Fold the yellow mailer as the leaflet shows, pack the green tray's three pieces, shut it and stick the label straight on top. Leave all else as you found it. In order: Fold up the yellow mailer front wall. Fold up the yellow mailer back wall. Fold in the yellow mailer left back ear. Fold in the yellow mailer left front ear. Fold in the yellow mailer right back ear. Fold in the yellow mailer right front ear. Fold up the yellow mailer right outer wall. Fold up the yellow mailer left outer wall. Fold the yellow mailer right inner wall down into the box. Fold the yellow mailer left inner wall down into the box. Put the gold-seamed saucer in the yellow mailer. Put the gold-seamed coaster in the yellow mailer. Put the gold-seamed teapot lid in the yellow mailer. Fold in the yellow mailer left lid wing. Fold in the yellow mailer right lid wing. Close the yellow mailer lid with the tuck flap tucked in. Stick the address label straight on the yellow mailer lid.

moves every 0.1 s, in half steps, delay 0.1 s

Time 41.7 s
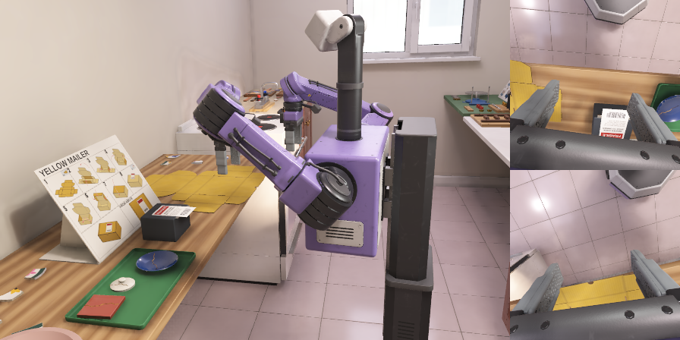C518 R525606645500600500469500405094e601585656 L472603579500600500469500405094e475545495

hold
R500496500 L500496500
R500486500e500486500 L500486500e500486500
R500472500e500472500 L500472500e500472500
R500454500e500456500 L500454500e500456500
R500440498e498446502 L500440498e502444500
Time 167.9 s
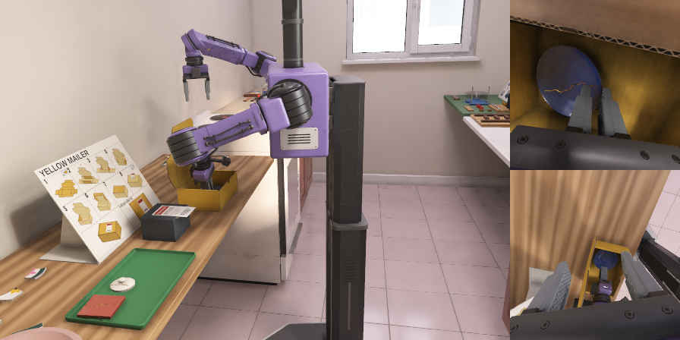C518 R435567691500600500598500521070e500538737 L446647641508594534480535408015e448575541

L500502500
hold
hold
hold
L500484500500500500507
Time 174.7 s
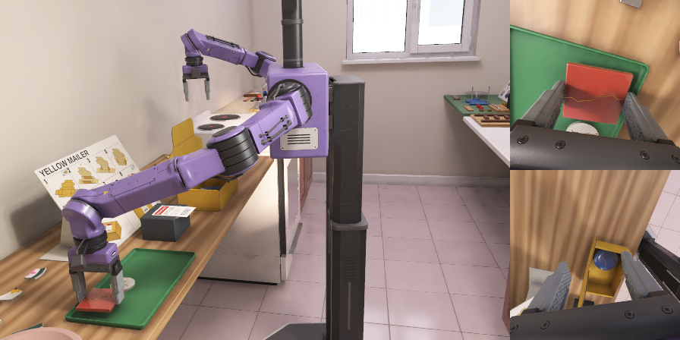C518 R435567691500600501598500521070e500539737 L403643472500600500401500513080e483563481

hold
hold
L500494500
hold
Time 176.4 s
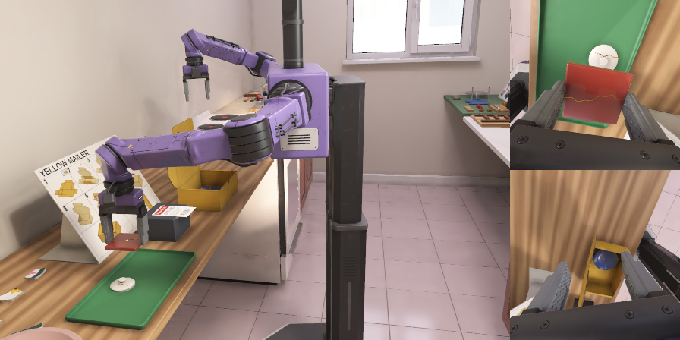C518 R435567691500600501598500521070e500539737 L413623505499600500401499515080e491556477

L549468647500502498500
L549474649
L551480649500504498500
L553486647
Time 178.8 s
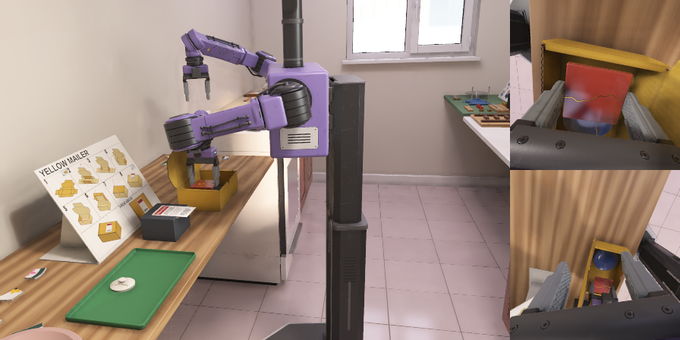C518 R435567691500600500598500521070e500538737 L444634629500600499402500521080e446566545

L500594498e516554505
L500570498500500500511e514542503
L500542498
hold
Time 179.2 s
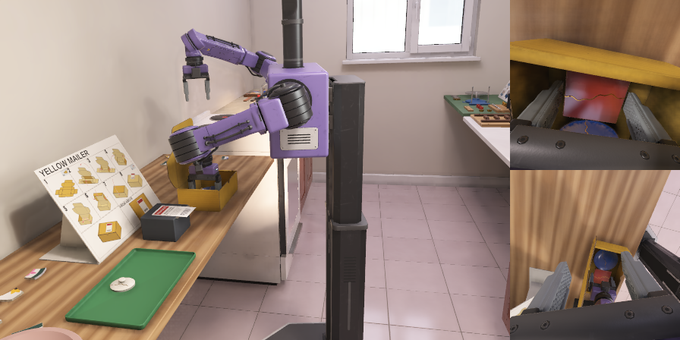C518 R435567691500600500598500521070e500538737 L445648629500600500402500521091e448575547

hold
hold
hold
hold
hold
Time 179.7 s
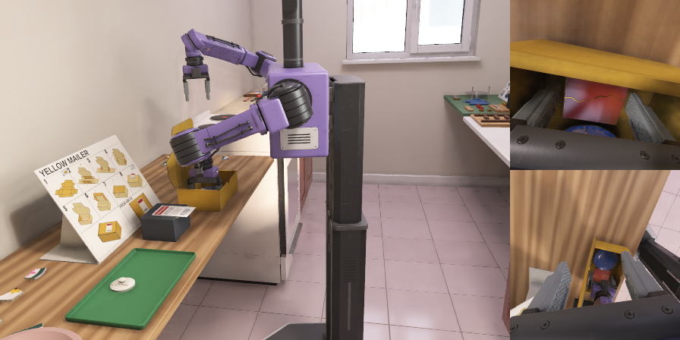C518 R435567691500600500598500521070e500538737 L445650629500600500402500521091e449577547

L500474500
L498444500
L496404500e482444491
L496378496500500500497e481432487
L499372478e484430469
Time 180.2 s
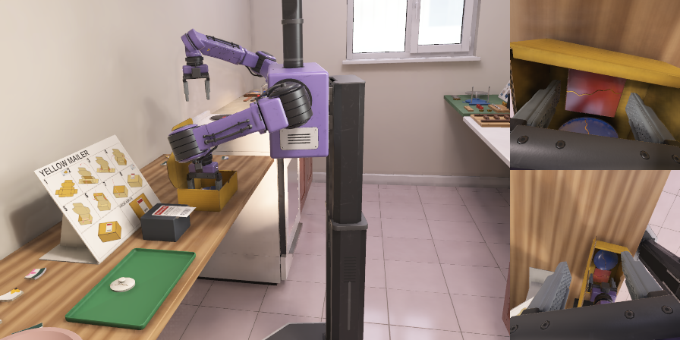C518 R435567691500600500598500521070e500538737 L444644629500600500402500521091e447573546

L502382452500500500493e489432445
L504410414e498446412
L508440380500500500496e510458380
L507464356e525474361
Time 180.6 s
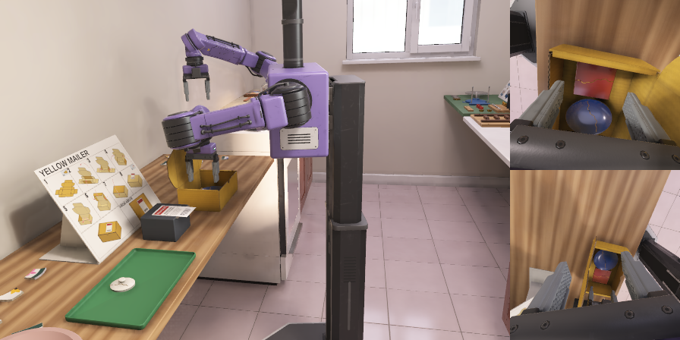C518 R435567691500600500598500521070e500538737 L444626624500600500402499521082e445563540

L504476346498500500495e540484352
L498482344498500498500e554488353
L488488345498500498495e565490357
L476492347e577494362
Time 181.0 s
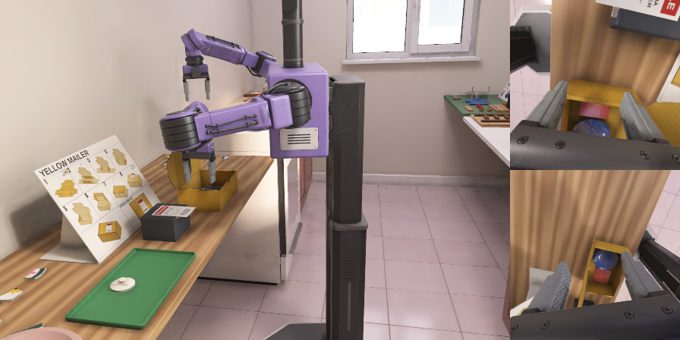C518 R435567691500600500598500521070e500538737 L445621603499600501402499521073e450560519

L464496348498500498495e585496372
L454498347e590496384
L450500349498500500495e591498401
L448502349
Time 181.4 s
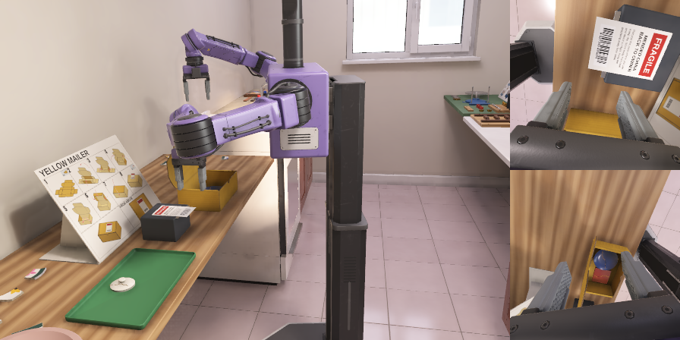C518 R435567691500600500598500521070e500538737 L440620580500600501402500521063e461559499

L445502351498500500495
L445502351
L445500351500500500495
L445500351
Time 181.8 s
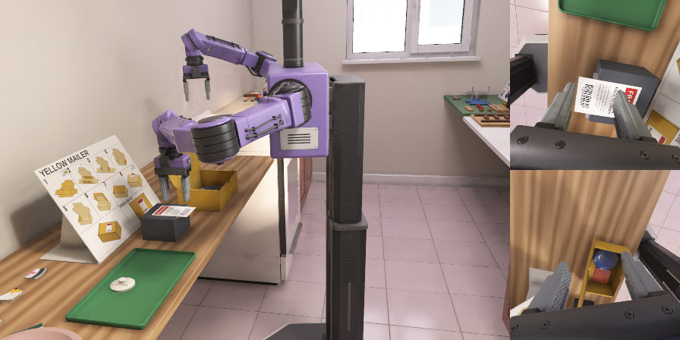C518 R435567691500600500598500521070e500538737 L432620558500600500402500521053e474558486

L445502353500500500495e566496463
L445506353e553498473
L447510353498500500495e547504478
L445514353
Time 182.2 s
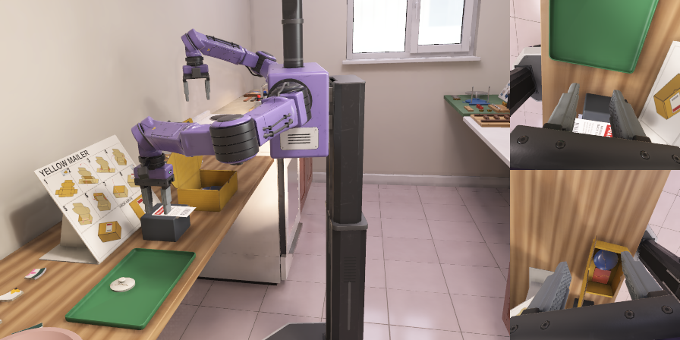C518 R435567691500600500598500521070e500538737 L423620536500600501402500521043e485557480

L447520353498500502496
L447526355
L449532359498500502497
L456532376
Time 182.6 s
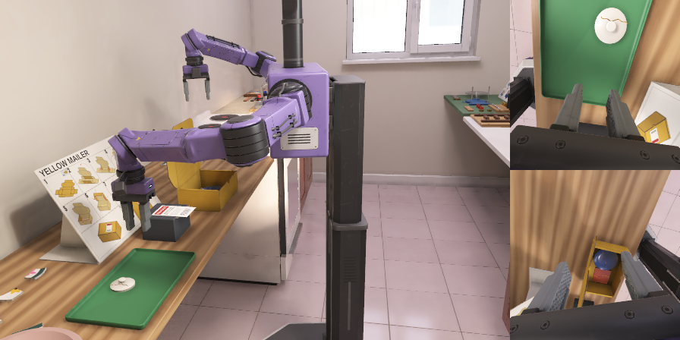C518 R435567691500600500598500521070e500538737 L415623515500600501402500522034e490557478

L463528396
L475518433
L486510463
hold
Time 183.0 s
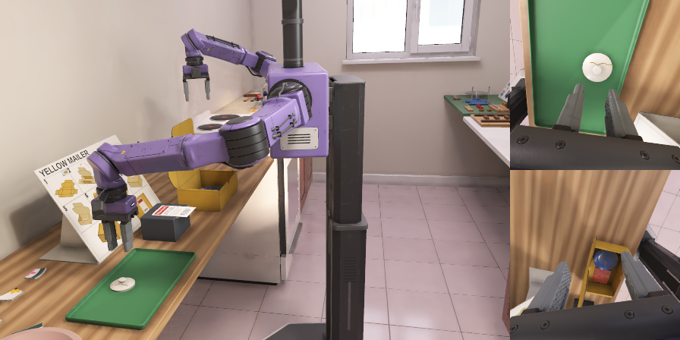C518 R435567691500600500598500521070e500538737 L409627498500600500402500522031e489557478

L498500496500500500500
hold
L500500500
L500504500
L500528500
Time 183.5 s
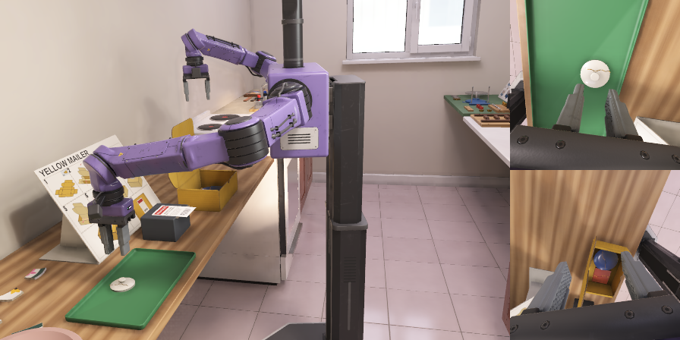C518 R435567691500600500598500521070e500538737 L408628496500600500402500522031e489557478

L500554500
L500584500
L500602500e483530511
L500596500e485534511
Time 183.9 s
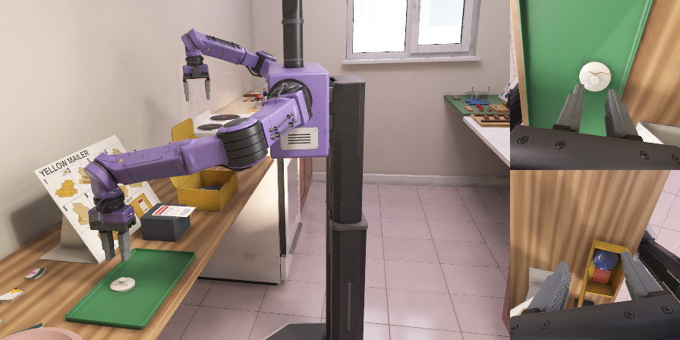C518 R435567691500600500598500521070e500538737 L408633496500600500402500522031e488559479

L500578500
L502548498
hold
L502510500
